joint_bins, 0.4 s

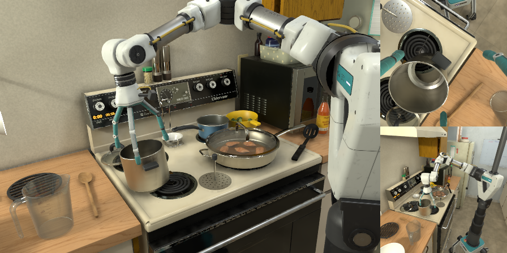R joints 117 39 -124 102 112 -76 6, 563 -222 184, -10 -3 -99, 69 72 -9, 167, tips 0 -90 200, 77 45 200, -78 45 200. Torso joints 482. Base. Camera 201 616 601, 22 -90 -37, -97 -22 -4

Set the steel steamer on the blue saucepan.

122 135 127 102 127 119 119 244 128 128 128 128 128 128 128 128 128 127 128 128 128
